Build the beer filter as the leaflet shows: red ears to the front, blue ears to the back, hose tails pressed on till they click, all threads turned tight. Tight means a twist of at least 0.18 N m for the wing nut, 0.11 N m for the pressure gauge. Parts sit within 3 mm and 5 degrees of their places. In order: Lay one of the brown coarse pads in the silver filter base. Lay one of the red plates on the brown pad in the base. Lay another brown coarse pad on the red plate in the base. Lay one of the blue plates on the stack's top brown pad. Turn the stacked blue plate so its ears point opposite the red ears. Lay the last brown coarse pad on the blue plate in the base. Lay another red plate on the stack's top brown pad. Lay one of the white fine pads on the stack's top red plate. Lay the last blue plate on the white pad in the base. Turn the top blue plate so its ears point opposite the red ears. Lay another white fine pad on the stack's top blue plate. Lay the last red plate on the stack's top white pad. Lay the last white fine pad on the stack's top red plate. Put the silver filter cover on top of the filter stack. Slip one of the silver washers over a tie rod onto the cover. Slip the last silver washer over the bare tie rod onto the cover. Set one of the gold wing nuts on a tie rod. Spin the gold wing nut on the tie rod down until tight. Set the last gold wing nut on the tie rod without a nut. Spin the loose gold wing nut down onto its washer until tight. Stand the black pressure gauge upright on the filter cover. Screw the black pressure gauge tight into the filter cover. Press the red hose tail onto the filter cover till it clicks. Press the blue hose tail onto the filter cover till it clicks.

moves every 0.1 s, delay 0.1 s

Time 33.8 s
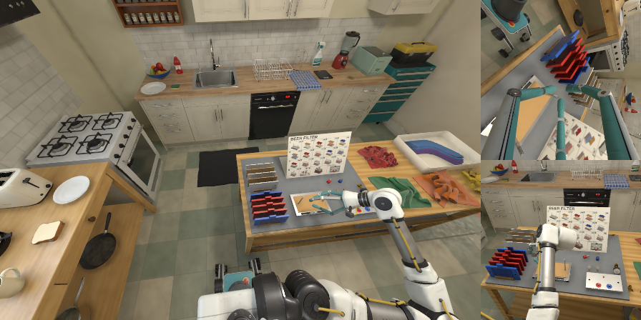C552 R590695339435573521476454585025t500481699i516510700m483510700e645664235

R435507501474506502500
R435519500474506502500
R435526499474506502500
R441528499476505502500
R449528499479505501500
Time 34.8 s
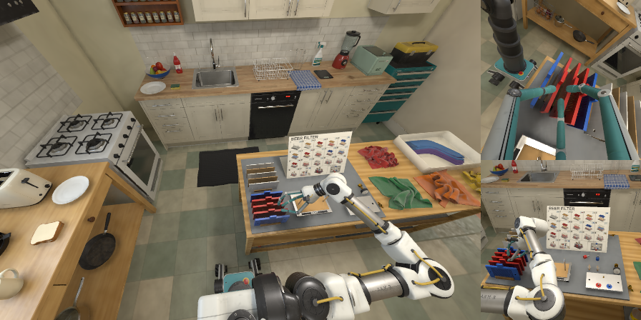C552 R556708336434574492487500599025t500481699i516510700m483510700e646656260

R499500499500500500500
hold
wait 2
R498503499
R497508499
R496517498
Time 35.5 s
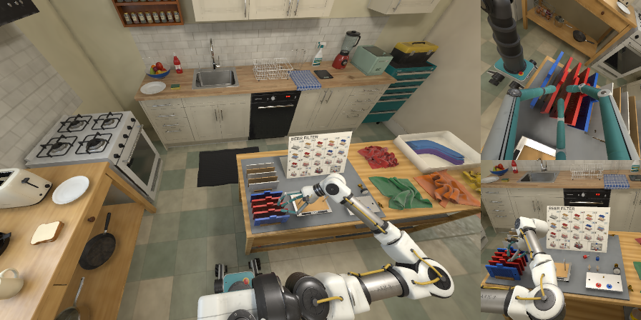C552 R556709336434574491487500599025t500481699i516510700m483510700e645656260

R494524497
R492526497
R491523497t500503500i498498500m503499500
R491516497t500505500i496497500m504498500
R493509498t500505500i496497500m504498500
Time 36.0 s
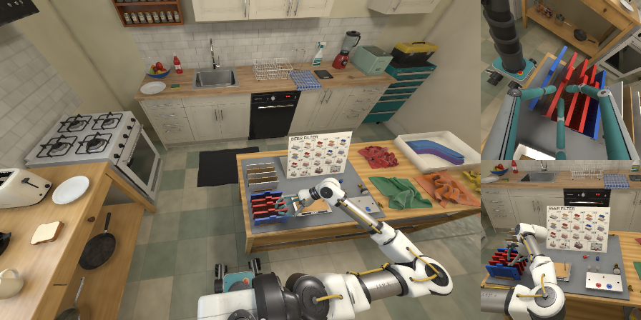C552 R554718335433574491487500599020t500484699i515508700m486508700e645656261

Rt500505500i495498500m504497500
Rt500505500i495498500m504497500
Rt500500499i495497500m504497500
Rt500508497i492494496m509495496
Rt500521491i478485488m524486488
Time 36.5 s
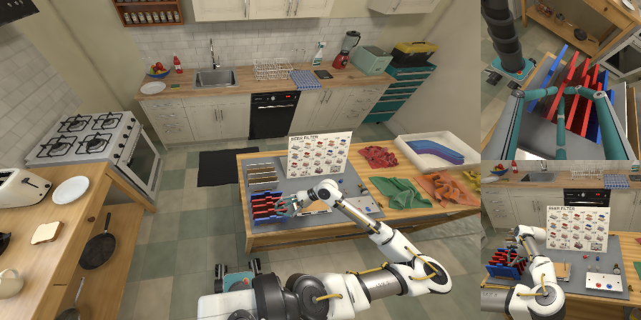C552 R553719335434574491487500599010t500486699i508506700m491506699e645656262

Rt500533485i465478478m536478478
R499499499t500535483i465476477m533476478
Rm532476480
R499498499i467475478
R499492499t500533485m531475480
R499483498i467474478
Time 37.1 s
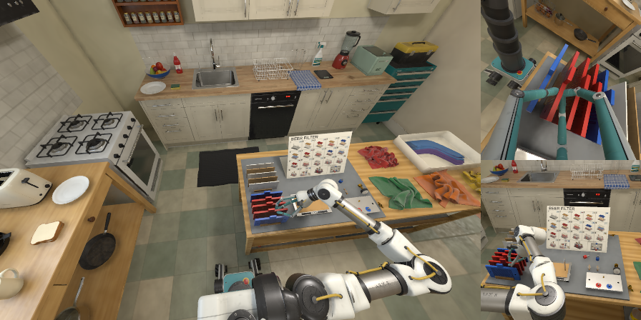C552 R553719335434574491487500599003t500489698i504506697m496506697e645656261

R499467499
R499452499m530474480
R499440499
R499435498i469474479m530473480
R501435498502500500500
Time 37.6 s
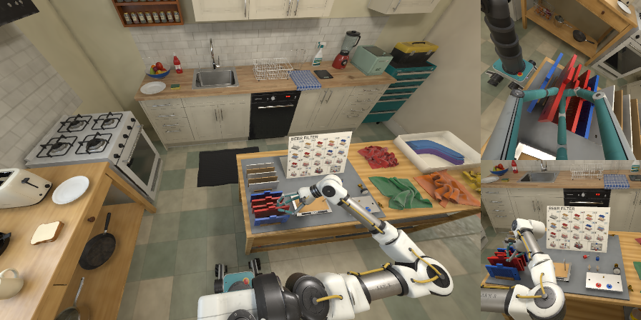C552 R553705335434574492487499599003t500489698i503505697m496505697e645655261

R505440498504500501500
R513452499509500502500
R522465498515500503500t500534484i469473479m529473480
R530477498520500503500
R535484498524500504500
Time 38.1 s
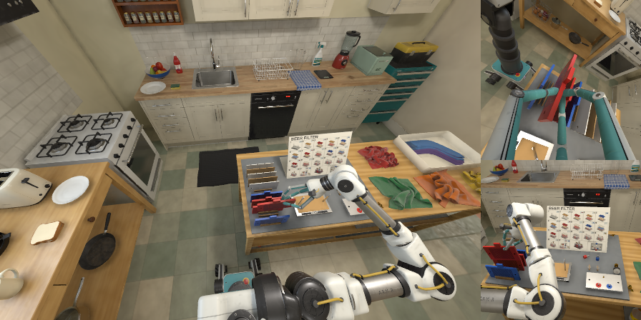C552 R557685336432574500487489599003t500489698i503505697m496505697e646655255

R536488498525501504500
R537491499526501504500i470473479m528473481
R537492499526501504500
R538492499526501504500e491539453
R538492499526501504500i471473480m527472481e489543459
